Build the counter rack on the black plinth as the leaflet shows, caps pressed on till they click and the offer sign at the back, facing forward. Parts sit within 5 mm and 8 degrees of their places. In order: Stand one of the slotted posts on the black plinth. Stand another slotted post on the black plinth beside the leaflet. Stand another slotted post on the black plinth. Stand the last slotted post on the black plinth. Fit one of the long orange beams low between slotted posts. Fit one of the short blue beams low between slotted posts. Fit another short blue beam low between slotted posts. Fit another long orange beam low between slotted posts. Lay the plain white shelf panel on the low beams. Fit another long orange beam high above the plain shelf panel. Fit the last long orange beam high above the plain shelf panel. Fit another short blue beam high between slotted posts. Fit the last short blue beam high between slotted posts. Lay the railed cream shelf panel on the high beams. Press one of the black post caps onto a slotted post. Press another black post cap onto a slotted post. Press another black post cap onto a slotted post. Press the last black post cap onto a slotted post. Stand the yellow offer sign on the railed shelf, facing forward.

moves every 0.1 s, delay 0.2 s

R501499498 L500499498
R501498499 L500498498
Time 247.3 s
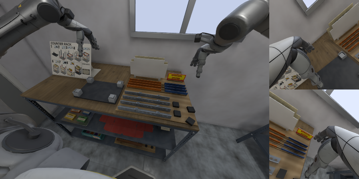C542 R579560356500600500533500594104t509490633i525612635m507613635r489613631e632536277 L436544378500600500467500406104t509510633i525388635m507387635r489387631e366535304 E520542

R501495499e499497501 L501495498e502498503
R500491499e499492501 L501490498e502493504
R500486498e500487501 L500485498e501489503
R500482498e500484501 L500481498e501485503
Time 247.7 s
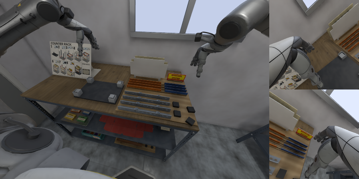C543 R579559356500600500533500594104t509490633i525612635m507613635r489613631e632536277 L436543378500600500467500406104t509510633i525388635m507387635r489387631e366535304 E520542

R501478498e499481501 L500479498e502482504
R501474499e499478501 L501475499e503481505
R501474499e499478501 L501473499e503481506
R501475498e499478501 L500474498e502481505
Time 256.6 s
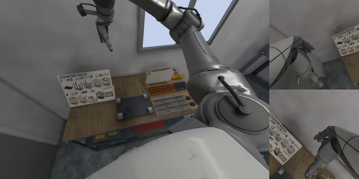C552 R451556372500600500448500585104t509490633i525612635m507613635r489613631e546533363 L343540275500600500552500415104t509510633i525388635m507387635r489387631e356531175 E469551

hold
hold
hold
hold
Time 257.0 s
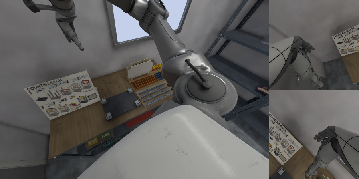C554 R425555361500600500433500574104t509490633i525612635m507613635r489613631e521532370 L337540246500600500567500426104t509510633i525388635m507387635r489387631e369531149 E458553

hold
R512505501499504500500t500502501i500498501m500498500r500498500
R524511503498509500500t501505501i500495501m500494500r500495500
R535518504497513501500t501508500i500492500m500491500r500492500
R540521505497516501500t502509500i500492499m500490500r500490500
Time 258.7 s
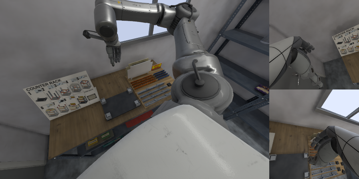C554 R469585364493598483508518598028t515528634i525574635m506571635r489571631e553534371 L337540245500600500567500426104t509510633i525388635m507387635r489387631e369531149 E458553

R530519501495519498500t500502500i500497500r500498500
R529520500495519498500t500504499i500497499m500499499
R529519500494519497500t500500501i500499500m500499500
R528519500494519497500t500499500
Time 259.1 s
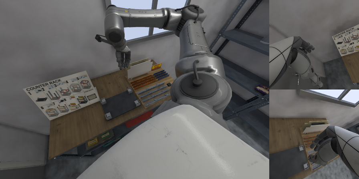C554 R479592364491597478532524592020t515532634i525568635m506568635r489568631e560536369 L337540245500600500567500426104t509510633i525388635m507387635r489387631e369531149 E458553

R528519500495519497500t500506498i500496499m500498499
R528519500495519497500t500501500i501500500m500501500
R528518499495519497500i500501500m500501500
R528519499495519497500i500502501
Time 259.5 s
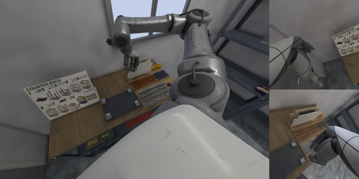C554 R490601364487596473556529577016t516534634i525566635m506567635r489568631e567538367 L337540245500600500567500426104t509510633i525388635m507387635r489387631e369531149 E458553

R527519499495519497500
R527519499494519497500
R527518499495519497500
R527518499495519497500
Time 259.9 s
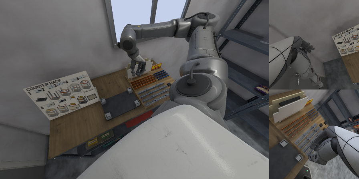C554 R501608364483594471576531557018t516533634i525567636m506567635r489568631e574540365 L337540245500600500567500426104t509510633i525388635m507387635r489387631e369531149 E458553

R527519499495519497500
R527519499495519496500
R527519499495519496500
R527519498495518496500
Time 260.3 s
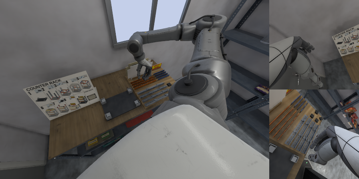C554 R511616364479593469590531532018t516533634i525567636m506567635r489568631e581542362 L337540245500600500567500426104t509510633i525388635m507387635r489387631e369531149 E458553

R527520498496519497500
R528519497496519497500
R528520497496519496500
R528520497496519496500
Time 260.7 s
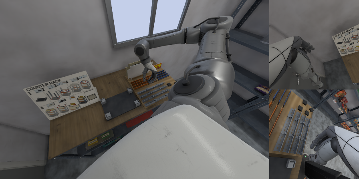C554 R522625363475592469596527504018t516533634i525567636m506567635r489568631e587542359 L337540245500600500567500426104t509510633i525388635m507387635r489387631e369531149 E458553

R527521497496519496500
R527521497496519496500
R528522497496519496500
R528522497496519496500
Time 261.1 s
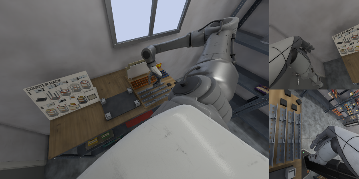C554 R534635363472591471594521473018t516533634i525567636m506567635r489568631e592543355 L337540245500600500567500426104t509510633i525388635m507387635r489387631e369531149 E458553

R528523496497519496500
R528524496497518496500
R528525496497519496500
R528527495497519496500
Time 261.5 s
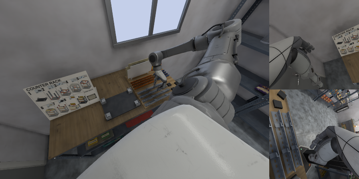C554 R545644362469592474584513447018t516533634i525567636m506567635r489568631e596544353 L337540245500600500567500426104t509510633i525388635m507387635r489387631e369531149 E458553

R528529495498519496500
R526532495498519495500
R523534494498518495500
R519535494498517496500
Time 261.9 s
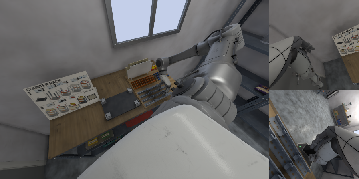C554 R556656361469593479567506426018t516533634i525567636m506567635r489568631e599548351 L337540245500600500567500426104t509510633i525388635m507387635r489387631e369531149 E458553

R512532496499514497500
R507525498500510498500
R502514499500506499500
hold
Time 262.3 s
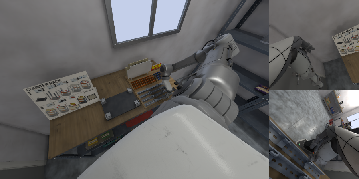C554 R563670359469594483549500413018t516533634i525567636m506567635r489568631e599556350 L337540245500600500567500426104t509510633i525388635m507387635r489387631e368531149 E458553

hold
hold
hold
hold
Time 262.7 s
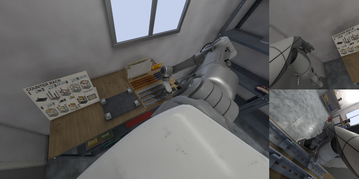C554 R563673359469594484546499411018t516533634i525567636m506567635r489568631e599559350 L337540245500600500567500426104t509510633i525388635m507387635r489387631e369531149 E458553

R500498498
hold
hold
hold
R499507500
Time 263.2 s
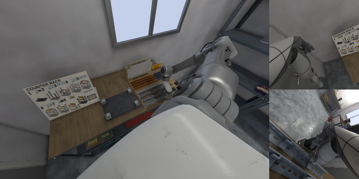C554 R563672359470594484546500411018t516533634i525567636m506567635r489568631e600559349 L337540245500600500567500426104t509510633i525388635m507387635r489387631e369531149 E458553

R497515500
R497521500
R498521500501500500500
R500518500
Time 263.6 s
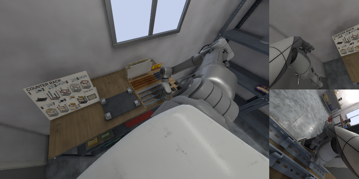C554 R562676359469594484546500411018t516533634i525567636m506567635r489568631e599562350 L337540245500600500567500426104t509510633i525388635m507387635r489387631e369531149 E458553

R500514499
R500508499
R501502499
hold
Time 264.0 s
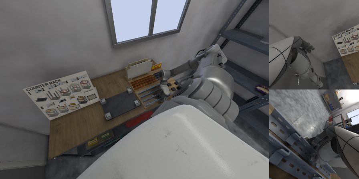C554 R562684359469594484546500411018t516533634i525567636m506567635r489568631e597569350 L337540245500600500567500426104t509510633i525388635m507387635r489387631e369531149 E458553

Rt500502500i500498500m500499500r500498500
Rt501505500i500494500m500496500r500495500
Rm500496500r500495500
Rt501505500i500494500m500495500r500495500
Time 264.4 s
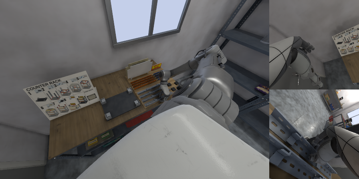C554 R562684360469594484546500411016t516534634i525566636m506567635r489567631e596569350 L337540245500600500567500426104t509510633i525388635m507387635r489387631e369531149 E458553

Rt501505500i500498500m500495500r500495500
Rt501505500i500499499m500495500r500495500
Rt501505500m500495500r500494500
Rt501505500m500495500r500496500
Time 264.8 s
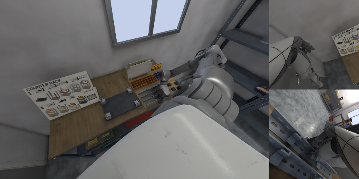C554 R562684360470594484546500411004t517540635i525561636m506560635r489560632e596569350 L337540245500600500567500426104t509510633i525388635m507387635r489387631e369531149 E458553

Rt501507498i499496499m500499499r500497499
Rt501514494i499492497m500497497r500495498
Rt502520491i498489496m500495496
Rt502519492r500495498
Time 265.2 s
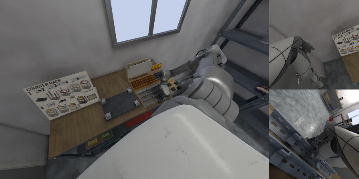C554 R562684360469594484546500411001t517542635i525560635m507558636r489558632e596569350 L337540246500600500567500426104t509510633i525388635m507387635r489387631e369531149 E458553

R500499499t502519492i498491497
R500494499t502518493m499495498
R500487500t502518493
R500479500t501519493
R500473499t501519492
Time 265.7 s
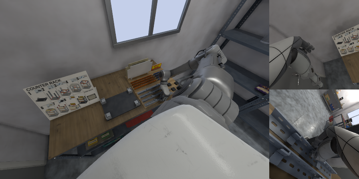C554 R562683359469594484546500411000t517543634i524558635m507558635r489557632e597568350 L337540245500600500567500426104t509510633i525388635m507387635r489387631e369531149 E458553

R501471498t501519492i499490496
R501473498t501519492
R500483499t501519492
Rt501519492
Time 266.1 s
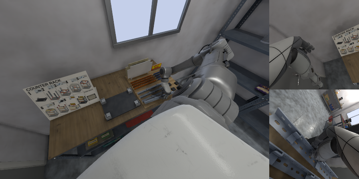C554 R562674359470594485546500411000t517543634i524558635m506557634r489555631e599561350 L337540245500600500567500426104t509510633i525388635m507387635r489387631e369531149 E458553

R500498499t501519492
Rt501519492
R499497499500500499500t501519492
R491492496499502497500t501519492
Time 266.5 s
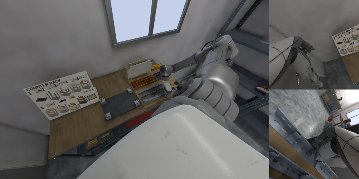C554 R562670360470594485546500411000t517543634i525558635m506557634r489555631e600558350 L337540245500600500567500426104t509510633i525388635m507387635r489387631e369531149 E458553

R479485493498504494500t501519493m500497499
R466480490497506490500t501519493
R458477488496508487500t501519493
R454477486495510486500t501519492
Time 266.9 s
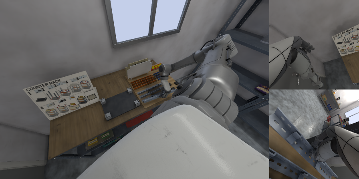C554 R560668359472595484544498410000t517543634i525558635m506557635r489555631e598557350 L337540245500600500567500426104t509510633i525388635m507387635r489387631e368531149 E458553

R454478486495511485500t501519492e475510516
R456480486495511485500t501519492e473512516
R458481487494511484500t501519492e470515516
R460482487494511484500t501519492e471515514
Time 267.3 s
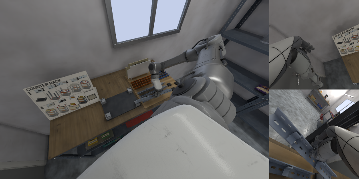C554 R541659353491598481529484406000t517543634i525558635m506557635r489555631e591560356 L337540245500600500567500426104t509510633i525388635m507387635r489387631e369531149 E458553

R460483487495510485500t501519492i498490496e470515513
R461485487495510485500t501519492e469515512
R462486487495511484500t501519492
R464486488495511484500t501519492
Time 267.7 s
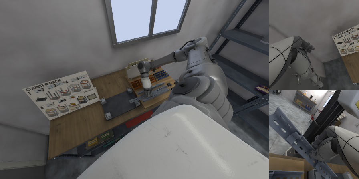C554 R525652348509596474510473404000t517543634i525558635m506557635r489555631e579565361 L337540245500600500567500426104t509510633i525388635m507387635r489387631e369531149 E458553

R464486488495511485500t501519492
R464487487495511485500t500519492r500498499
R465487487495511485500t500519492
R465487487495511485500t500519492
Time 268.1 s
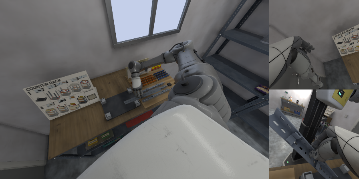C554 R512647343525591466491467406000t517543634i525557635m506557635r489555631e567571365 L337539245500600500567500426104t509510633i525388635m507387635r489387631e369531149 E458553

R465488488495511485500t500519492
R465489488495511485500t500519492
R465489487495511484500t500519492
R464489486495510484500t500519492
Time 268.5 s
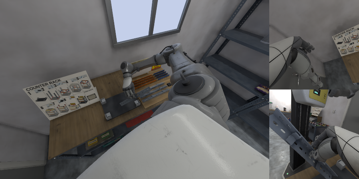C554 R496641337539579453467465413000t517543634i525557635m506557635r489555631e555575367 L337539245500600500567500426104t509510633i525388635m507387635r489387631e369531149 E458553

R464488486495510485500t500520492
R464488486495511485500t500519492
R464489486495511485500t500519493
R463489484495511485500t500519493
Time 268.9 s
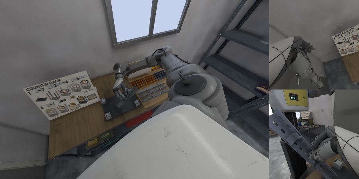C554 R481636331548565441447469421000t517543634i525557635m506557635r489555631e544579367 L337540245500600500567500426104t509510633i525388635m507387635r489387631e369531149 E458553

R461489484495511484500t500519493
R459488483496511484500t500520492
R458489482496511485500t500520492
R458489482496511486500t500520492
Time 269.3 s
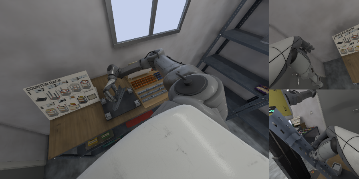C554 R466631325552549430430478433000t517542634i525557635m506557635r488555631e533583366 L337540245500600500567500426104t509510633i525388635m507387635r489387631e369531149 E458553

R459490482496510487500t500520492
R468493485497508490500t500519492
R477499489498505493500t500519492
R489509494499503497500t500519493
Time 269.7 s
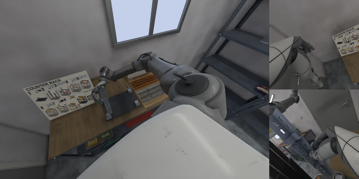C554 R448627317550533420417491445000t517543634i525557635m506557635r488555631e522585364 L337540245500600500567500426104t509510633i525388635m507387635r489387631e370531149 E458553

R498516498t500519493
R502513499t500519493
R502504500t500519492
R502499500t500519492
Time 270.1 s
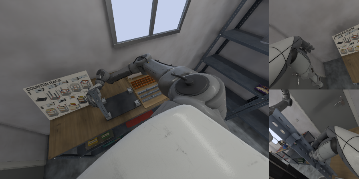C554 R441629314548528417414495448000t517543634i525557635m506557635r488556631e517588362 L337540245500600500567500426104t509510633i525388635m507387635r489387631e370531149 E458553

Rt500519492m500498499
Rt500519493
Rt500519493
Rt499519493
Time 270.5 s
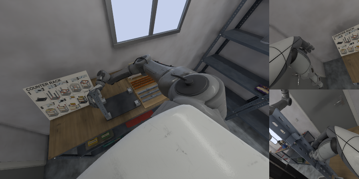C554 R441631314548528417414495449000t517543634i525557635m506557635r488556631e517588361 L337540245500600500567500426104t509510633i525388635m507387635r489387631e370531149 E458553

R503499500t499519493
Rt499519493i498490496
Rt499519493
R502498500t499519492
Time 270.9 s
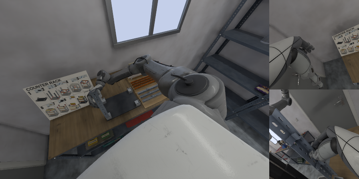C554 R442631314548529417414495449000t517543634i525557635m506557635r488556631e517588361 L337540245500600500567500426104t509510633i525388635m507387635r489387631e370531149 E458553

Rt499519492
R502500500t499519492
R502504500502500499500t499519493
R502506500503500499500t499519493
R502506501503500500500t499519493
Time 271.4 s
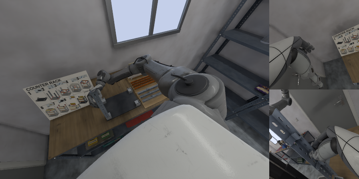C554 R442631314548529417414495449000t517543634i525557635m506557635r488556631e517588361 L337540245500600500567500426104t509510633i525388635m507387635r489387631e370531149 E458553

R502504501502500500500t499519493
Rt499519493
Rt499519492
Rt499519492
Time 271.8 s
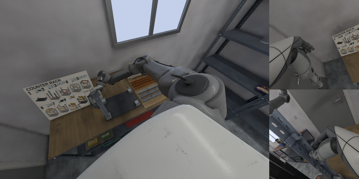C554 R442634315548531418414497449000t517543634i525557635m506557635r488556631e517588361 L337540245500600500567500426104t509510633i525388635m507387635r489387631e370531149 E458553

Rt499519492
R501499499t499519493
R500501499501500500500t499519493
R500503499t499519493
